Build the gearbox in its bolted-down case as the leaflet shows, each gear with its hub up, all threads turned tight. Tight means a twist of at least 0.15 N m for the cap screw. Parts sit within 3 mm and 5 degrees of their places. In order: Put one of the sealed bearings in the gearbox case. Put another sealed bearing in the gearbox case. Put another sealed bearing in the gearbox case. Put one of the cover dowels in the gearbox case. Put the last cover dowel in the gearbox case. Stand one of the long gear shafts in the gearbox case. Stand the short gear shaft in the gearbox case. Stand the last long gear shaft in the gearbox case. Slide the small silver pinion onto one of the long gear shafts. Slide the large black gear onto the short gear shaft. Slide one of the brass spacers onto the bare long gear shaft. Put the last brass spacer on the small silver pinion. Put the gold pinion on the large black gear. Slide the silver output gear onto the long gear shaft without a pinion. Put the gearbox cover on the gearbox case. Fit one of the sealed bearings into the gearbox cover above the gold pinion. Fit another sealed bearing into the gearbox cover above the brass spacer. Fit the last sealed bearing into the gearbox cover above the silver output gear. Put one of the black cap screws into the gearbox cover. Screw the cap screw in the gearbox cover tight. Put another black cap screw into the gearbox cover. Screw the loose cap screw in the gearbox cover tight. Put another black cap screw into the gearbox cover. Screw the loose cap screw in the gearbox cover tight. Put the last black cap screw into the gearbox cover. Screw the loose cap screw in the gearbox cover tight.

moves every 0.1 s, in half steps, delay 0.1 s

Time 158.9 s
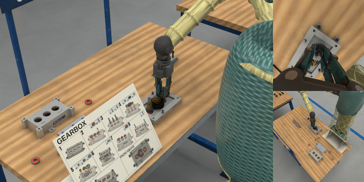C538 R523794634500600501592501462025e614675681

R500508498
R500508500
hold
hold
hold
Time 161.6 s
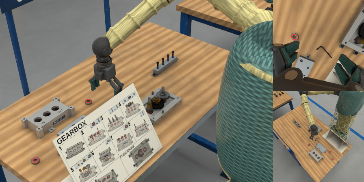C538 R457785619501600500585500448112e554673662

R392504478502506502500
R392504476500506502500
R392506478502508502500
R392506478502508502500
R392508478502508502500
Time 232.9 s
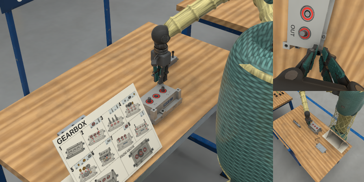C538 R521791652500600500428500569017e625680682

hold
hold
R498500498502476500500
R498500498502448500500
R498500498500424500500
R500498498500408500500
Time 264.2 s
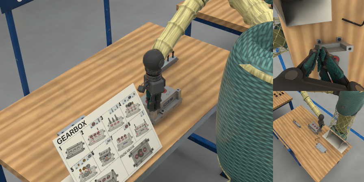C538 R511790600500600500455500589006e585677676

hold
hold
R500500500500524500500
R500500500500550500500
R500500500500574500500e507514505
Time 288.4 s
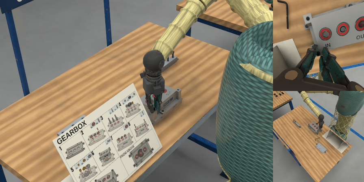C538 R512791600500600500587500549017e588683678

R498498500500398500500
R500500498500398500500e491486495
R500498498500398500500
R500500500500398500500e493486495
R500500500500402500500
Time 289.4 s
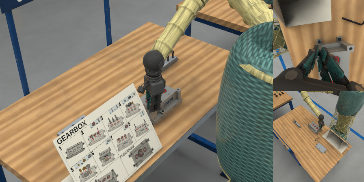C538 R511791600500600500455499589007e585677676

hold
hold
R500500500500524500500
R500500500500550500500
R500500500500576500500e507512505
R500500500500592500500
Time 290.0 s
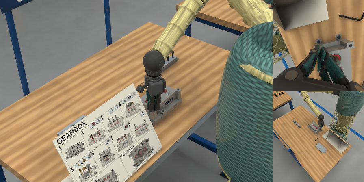C538 R511791600500600500478500598006e586678677

R500500500500600500500e506518503
R500500500500602500500
R500500500500602500500e509520505
R500500500500602500500
R500500500500602500500e509520505
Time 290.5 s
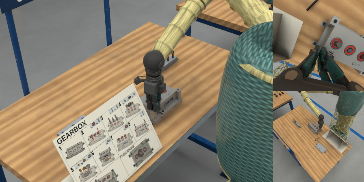C538 R511791600499600501566500575006e587683678

R500500500500602500500
R500500500500602500500
R500500500500602500500e506514503
R500500500500602500500
R500500500500598500500e508520503
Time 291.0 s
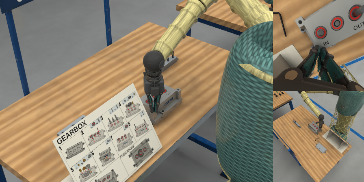C538 R511791600499600501599501489006e589687679

R500500500500582500500
R500500500500562500510
R500500500500534500500
R500500500500512500500
hold
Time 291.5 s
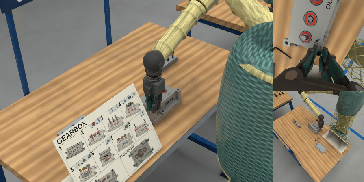C538 R511791600500600501578501438017e590689679

hold
hold
R500500498500476500500
R500500498500450500500e498494500
R498500498500426500500
R500500500500408500500e494486497
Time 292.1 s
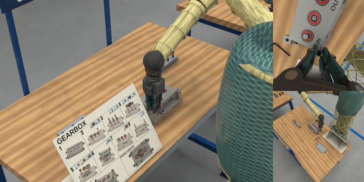C538 R511791600500600501588501452017e590688679

R500500500500400500500
R500498498500398500500e494486497
R500500498500398500500
R500500500500398500500e493486495
R498498500500398500500
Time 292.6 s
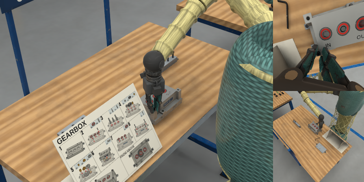C538 R511791600499600500592500540017e588684678

R500498498500398500500e494484497
R500500498500398500500
R500500500500398500500e494484497
R500500500500398500500
R500498500500402500500e493486495
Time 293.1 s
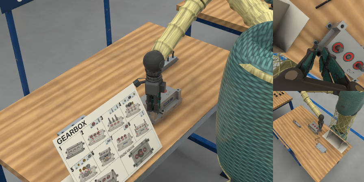C538 R511791600499600500510500599017e586679677

R500498500502416500500
R500500498502438500483
R498500498500466500500
hold
R500500500
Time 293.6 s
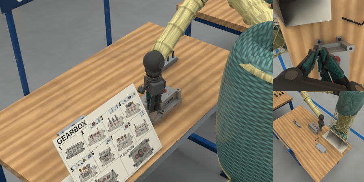C538 R511791600500600501454499589005e584676676

hold
hold
R500500500500524500500e506514503
R500502500500550500500
R500502500500574500500
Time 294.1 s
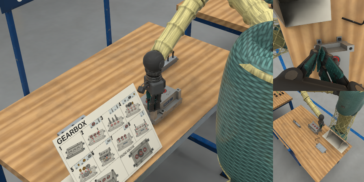C538 R511791600500600501461499592004e585677676

R500502500500592500500e507514505
R500502500500602500500
R500502500500604500500e507516505
R500502500500604500500
R500502500500602500500e509522505
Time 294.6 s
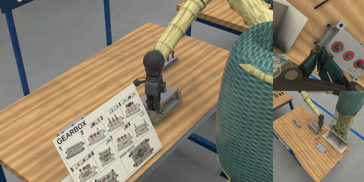C538 R511791600499600501550500587004e587682677

R500502500500602500500
R500502500500604500500
R500502500500604500500e506518503
R500502500500604500500
R500502500500602500500e506518503
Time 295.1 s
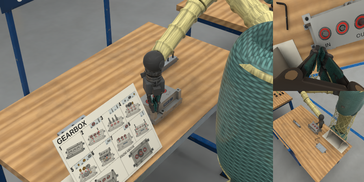C538 R511791600499600501598500518004e588685678

R500502500500600500500
R500502500500584500500e508520503
R500502500500562500511
R500502500500534500500
R500502500500512500500
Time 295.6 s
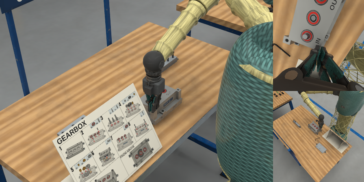C538 R511791600500600501579501439009e590690679

hold
hold
hold
R498498500500476500500
R498498500500450500500
R500500498500426500500e498492500
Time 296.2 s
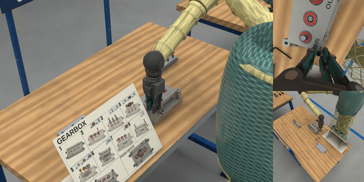C538 R511791600500600501585501447017e589688679

R502500498500408500500
R500500500500400500500
R500500500500398500500e494484497
R500500498500398500500
R500500498500398500500
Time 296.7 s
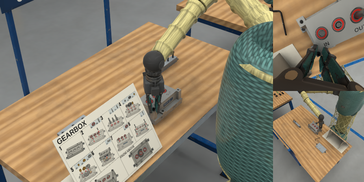C538 R511791600499600501597501522017e588685678

R498498500500398500500e491484495
R500498500500398500500
R500498498500398500500e494484497
R500500498502398500500
R500500500502398500500e494488497
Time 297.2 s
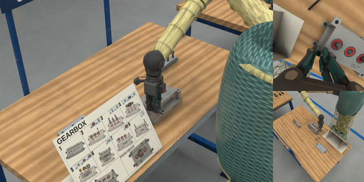C538 R511791600499600500538500593017e587681677

R498500500500402500500
R500500500500418500500
R500498500500438500483
R500498498500466500500
hold
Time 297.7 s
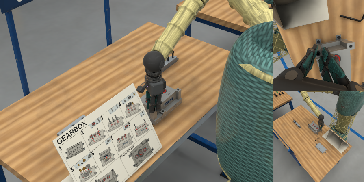C538 R511791600499600500459499591016e585677676

hold
hold
hold
R500500500500524500500e502512500
R500500500500550498500
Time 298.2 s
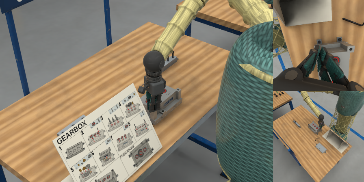C538 R511791600499600500457499590006e585677676

R500500500500574500500
R500500500500592500500e506518503
R500500500500600500500
R500500500500602500500e506518503
R500500500500602500500
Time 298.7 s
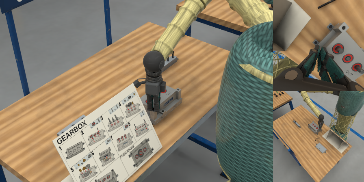C538 R511791600499600500533500594006e586680677

R500500500500602500500e509518505
R500500500500602500500
R500500500500602500500e506518503
R500500500500602500500
R500500500500602500500e508520503
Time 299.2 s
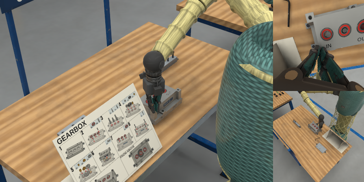C538 R511791600499600501596500527006e588685678

R500500500500602500500
R500500500500598500500
R500502500500568500500e506514503
R500502500500536500500
R500502500500522500500
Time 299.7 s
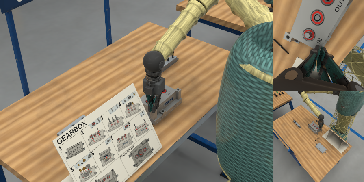C538 R511791600499600501587501450004e590689679

R500502500500520500500
R500502500500520500500
R500502500500518500511
R500502500500510500500
R500502500500504500500
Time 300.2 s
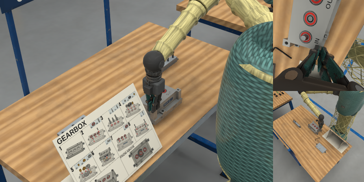C538 R511791600500600501578501438015e590689679

hold
hold
hold
R498500498500476500500
R498500500500448500500
R500500500500424500500e496494498
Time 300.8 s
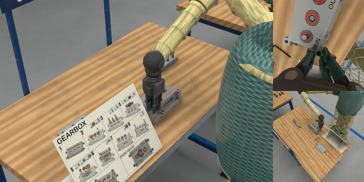C538 R511791600499600500588501452017e589688679

R502500498500406500500
R502500498500398500500
R500498500500396500500e494484497
R498500498500394500500
R500500498500394500500
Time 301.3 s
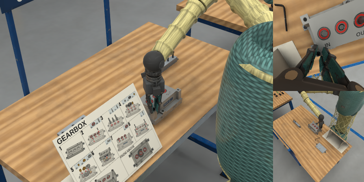C538 R511791600499600500594500533017e588685678

R500500500500396500500e494484497
R498500500500400500500
R500500500500416500500
R500500500500436500483e496492498
R500500498500464500500
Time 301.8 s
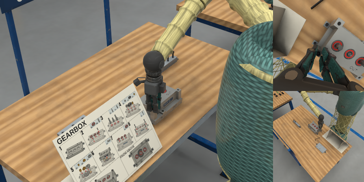C538 R511792600500600500530500596011e586681677

hold
R500498500
hold
hold
R500498500502524500500
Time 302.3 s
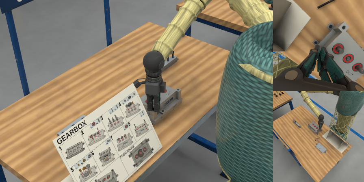C538 R511792600500600500524500597006e586681677

R500498500502552500500
R500498500500578500500e509516505
R500500500500494500500
hold
hold
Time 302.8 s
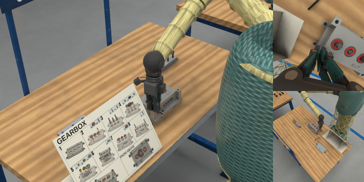C538 R511792600499600501539500592004e586681677

hold
hold
R500500500500514500500
R500500500500526500500
R500500500500532500500
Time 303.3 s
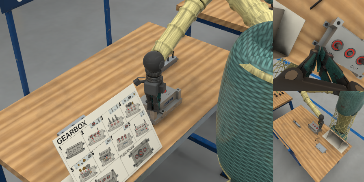C538 R511792600499600501544500590005e586681677

R500500500500532500500
R500500500500498500500
hold
hold
hold
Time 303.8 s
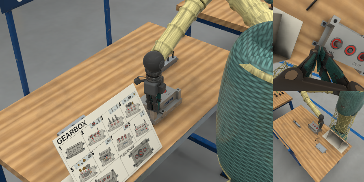C538 R511791600499600500551500586005e586681677

hold
R500500500500500500512
hold
hold
hold
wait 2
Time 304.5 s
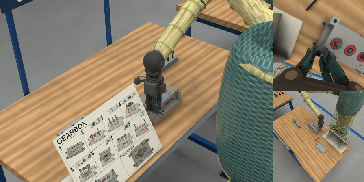C538 R511792600499600500551500586018e586681677

R500476500
R501456506500500500522
R508454535500502500500e549480510
R515464566e575490515
R520480591500504500500e589498516
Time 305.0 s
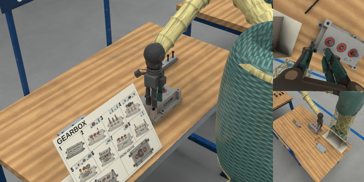C538 R513783607499600500552500586040e597677679

R521492601e591506514
R520498603500504500500
R520498603500504500500
R520496603502504500500
R520498603502506498500
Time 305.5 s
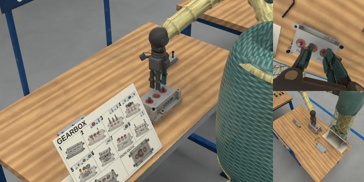C538 R519781635499600500555501584040e620678682

R518500603e562514501
R518498603502504500500
R520500603502504500500
R520500603502504500500
R520504603502504500500
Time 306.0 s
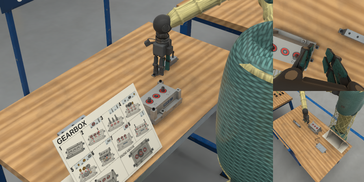C538 R524781661499600500558500582040e633681682

R520504603502506500500
R520504603
R520506603502504498500e520512498
R520508603502506498500
R519508601
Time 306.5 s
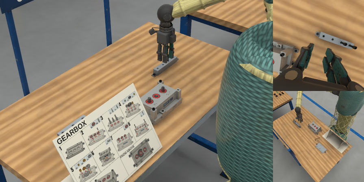C538 R529783690500600500561500579040e642684681

R518510593502504500500
R517510582502504500500
R513506562
R507504543502502500500
R504502521
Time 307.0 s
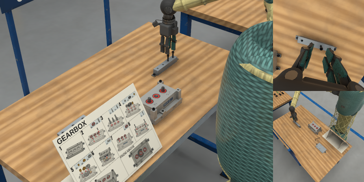C538 R534786713500600500564500577040e642685681

hold
hold
hold
R498498498
hold
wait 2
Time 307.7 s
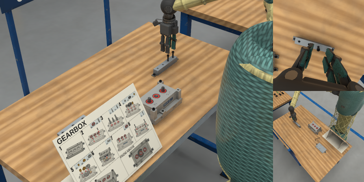C538 R534786713500600501564500577040e642685681

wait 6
R500514498500500500479
R502530498
R502538498
R500534498
R498522498
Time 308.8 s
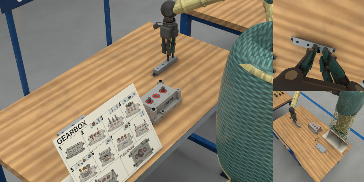C538 R534791713500600501564500577019e641687682

R500512498
R500504498
hold
R500500498500500500481
hold
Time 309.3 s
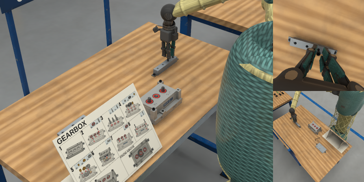C538 R534795713500600501564500577019e640687682

hold
R500500498
hold
hold
hold
R500482498
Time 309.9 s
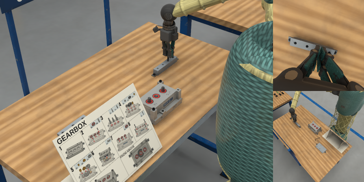C538 R534795713500600501564500577004e640687682

R500466498
R500458498
R498458498
R495458491500498500500
R490460481500496500500
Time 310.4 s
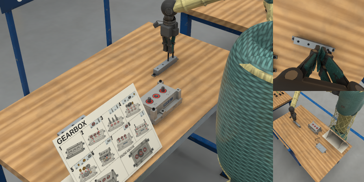C538 R535787713499600501564500577004e642685681

R479466453500490500500e500498500
R466472428500484500500
R460476411500480498500
R455472404500478500500
R453472400498478500500
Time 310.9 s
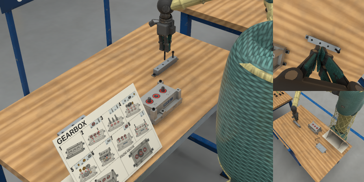C538 R527778697500600501553499585004e640682681

R455472402498478500500
R455474402498478500500
R455476402500478500500
R455478400500476500500e448482500
R455480400498476500500e442486499
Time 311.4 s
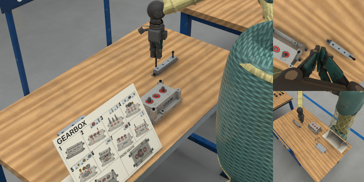C538 R515771670499600502534499594004e627676682

R455486400498478500500e436486499
R453492400498478500500e426482496
R453500400500478500500e420486493
R453504400500478500500
R453510400498478500500
